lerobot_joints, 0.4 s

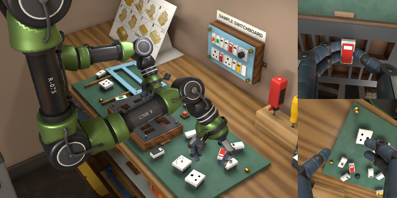R joints 5 -7 107 -32 -75 -125, 454 -310 166, 0 0 -100, -53 85 0, 59, tips 0 -39 146, 12 37 147, -12 37 147. L joints -10 10 73 38 -79 94, 510 85 81, -1 4 -100, 0 -100 -4, 16, tips 0 17 144, 12 -17 146, -12 -16 146. Torso joints 845. Base. Camera -122 -948 1006, 41 69 -59, 84 -55 -6
{"right_j1.pos": 4.7, "right_j2.pos": -7.1, "right_j3.pos": 106.7, "right_j4.pos": -32.3, "right_j5.pos": -75.1, "right_j6.pos": -125.2, "right_grip.pos": 47, "right_thumb_x.pos": 0.0, "right_thumb_y.pos": -38.8, "right_thumb_z.pos": 145.6, "right_index_x.pos": 11.5, "right_index_y.pos": 37.4, "right_index_z.pos": 146.7, "right_middle_x.pos": -11.5, "right_middle_y.pos": 37.4, "right_middle_z.pos": 146.7, "left_j1.pos": -9.6, "left_j2.pos": 9.9, "left_j3.pos": 73.5, "left_j4.pos": 38.2, "left_j5.pos": -79.4, "left_j6.pos": 93.9, "left_grip.pos": 13, "left_thumb_x.pos": 0.0, "left_thumb_y.pos": 16.8, "left_thumb_z.pos": 144.2, "left_index_x.pos": 11.5, "left_index_y.pos": -16.5, "left_index_z.pos": 145.7, "left_middle_x.pos": -11.5, "left_middle_y.pos": -16.5, "left_middle_z.pos": 145.8, "t1.pos": 845.2, "forward.pos": 0.0, "left.pos": 0.0, "turn_left.pos": 0.0}

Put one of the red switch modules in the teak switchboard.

{"right_j1.pos": 4.7, "right_j2.pos": -7.1, "right_j3.pos": 106.7, "right_j4.pos": -32.3, "right_j5.pos": -75.2, "right_j6.pos": -125.2, "right_grip.pos": 47, "right_thumb_x.pos": 0.0, "right_thumb_y.pos": -39.2, "right_thumb_z.pos": 145.0, "right_index_x.pos": 11.5, "right_index_y.pos": 37.4, "right_index_z.pos": 146.4, "right_middle_x.pos": -11.5, "right_middle_y.pos": 37.4, "right_middle_z.pos": 146.4, "left_j1.pos": -9.5, "left_j2.pos": 10.1, "left_j3.pos": 72.4, "left_j4.pos": 38.2, "left_j5.pos": -78.6, "left_j6.pos": 93.3, "left_grip.pos": 18, "left_thumb_x.pos": 0.0, "left_thumb_y.pos": 21.0, "left_thumb_z.pos": 144.5, "left_index_x.pos": 11.5, "left_index_y.pos": -20.3, "left_index_z.pos": 145.9, "left_middle_x.pos": -11.5, "left_middle_y.pos": -20.3, "left_middle_z.pos": 146.0, "t1.pos": 845.0, "forward.pos": 0.0, "left.pos": 0.1, "turn_left.pos": 0.0}
